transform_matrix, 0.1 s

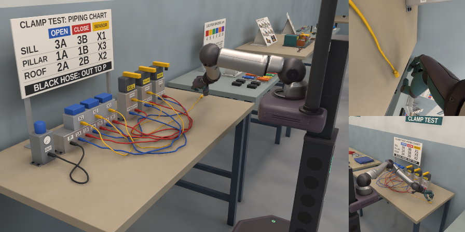R 620 -329 39, 6 -74 -67, 100 9 -1, 12, tips 17 28 106, 17 67 108, 6 44 74, -10 40 66, -21 39 59. Base. Camera -214 1517 671, 45 -82 -37, -87 -49 2
matrix: -0.065 0.996 0.064 0.620 0.666 0.091 -0.740 -0.329 -0.743 -0.006 -0.669 0.039; gripper: 0.012; thumb: 0.017 0.028 0.106; index: 0.017 0.067 0.108; middle: 0.006 0.044 0.074; ring: -0.010 0.040 0.066; little: -0.021 0.039 0.059
base: 0.000 0.000 0.000

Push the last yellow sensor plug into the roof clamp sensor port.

matrix: -0.066 0.996 0.064 0.620 0.666 0.092 -0.740 -0.329 -0.743 -0.006 -0.669 0.038
base: 0.000 0.000 -0.001
